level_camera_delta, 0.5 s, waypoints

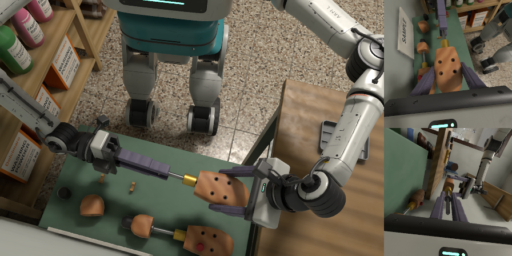R -37 760 193, 95 0 -31, 5 -99 14, 19. L 95 762 151, -56 81 18, 30 -1 95, 73. Base. Camera 907, 3 93 37, 100 -4 0

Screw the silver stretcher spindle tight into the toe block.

R500500500501500500511 L501499500500501500490 B500500500
